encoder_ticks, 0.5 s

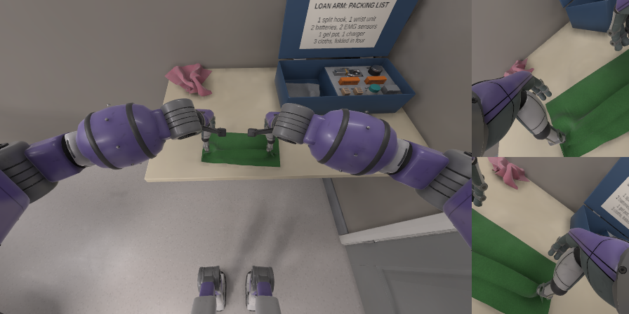R joints 73 40 -72 112 21 -79 73, 502 -109 808, 0 0 -100, 100 -6 0, 63, tips 15 8 125, 21 86 125, 4 86 125, -13 86 121. L joints 77 39 -75 110 24 -74 68, 508 87 812, 0 0 -100, -100 8 0, 76, tips 15 -1 124, 21 -92 125, 4 -92 125, -13 -93 122. Torso joints 422. Base. Head 0 60. Camera 156 0 1286, 50 0 -87, 0 -100 0
2884,2504,1227,3323,2284,1153,2880,63,15,8,125,21,86,125,4,86,125,-13,86,121,2923,2492,1196,3303,2325,1212,2816,76,15,-1,124,21,-92,125,4,-92,125,-13,-93,122,422,0,0,2048,2047,2732

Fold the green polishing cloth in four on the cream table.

2864,2490,1202,3280,2250,1190,2901,63,15,8,125,21,86,125,4,86,125,-13,86,121,2893,2472,1179,3254,2281,1247,2837,76,15,-1,124,21,-93,125,4,-93,125,-13,-93,122,423,0,0,2048,2047,2732
